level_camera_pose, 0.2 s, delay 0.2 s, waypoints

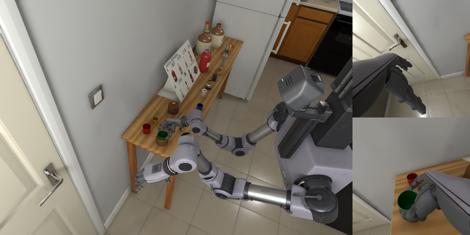R 18 1042 863, -52 70 -50, -64 7 76, 36, tips 15 11 125, 23 78 126, 5 45 62, -12 42 56, -28 40 51. L -13 831 450, 0 100 0, 100 0 -7, 96, tips 15 12 123, 26 -105 124, 5 -106 125, -16 -106 122, -40 -102 103. Base. Camera 1892, 7 72 69, 100 -9 0
R505761466448570450436507576036t500500500i500500500m500500500r500500500l500500500 L497708363500600500600500493096t500500500i500500500m500500500r500500500l500500500 B500500500

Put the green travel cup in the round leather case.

R505763466448569450436507577038t500498500i500502500r500501500
